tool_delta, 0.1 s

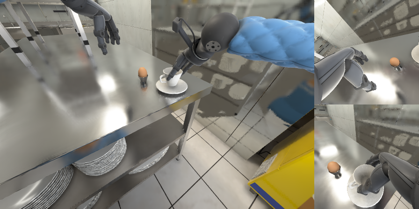R 65 190 421, -50 84 21, 39 0 92, 67, tips 17 5 124, 27 90 125, 6 87 125, -16 84 121. L -174 93 447, 2 99 14, -14 14 -98, 74, tips 17 -1 123, 28 -92 125, 6 -92 125, -17 -92 121. Camera 632, 0 65 76, 100 0 0

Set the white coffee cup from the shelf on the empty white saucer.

R497500504500500500485t501508500i499492500m500499500r500500500 L500500499500500500501t500500500i501500500m500500500r500500500
